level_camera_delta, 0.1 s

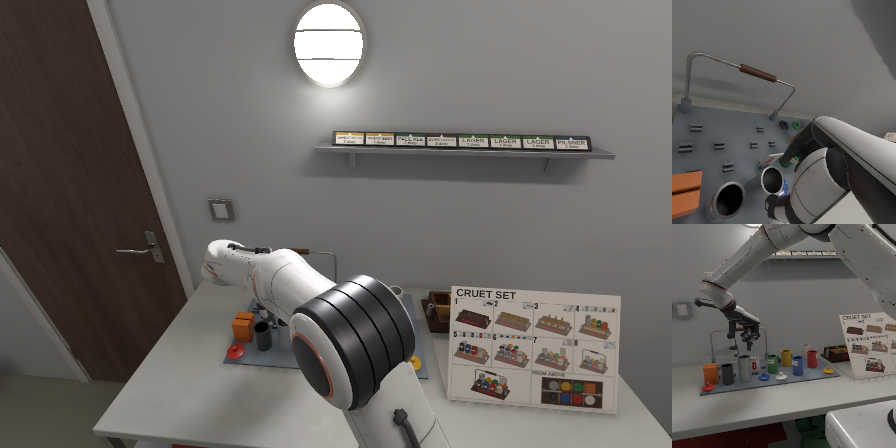R -150 631 600, 1 100 -1, 73 0 69, 37, tips 21 26 177, 22 106 178, 9 62 106, -14 57 94, -30 55 84. Base. Camera 784, 0 49 87, 100 0 0

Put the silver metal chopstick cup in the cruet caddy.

R500508501500500500501t500500500i500500500m501500500r500500500l500500500 B500500500
